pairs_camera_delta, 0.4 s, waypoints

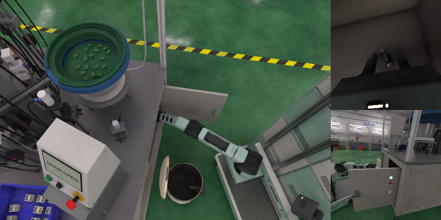R -175 99 1846, -62 24 74, 13 -90 41, 50. Camera 1735, -2 -42 -91

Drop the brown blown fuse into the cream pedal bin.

position x=+0 y=+3 z=+4 rotation rx=+0.0 ry=-0.3 rz=-0.4 grip=-40
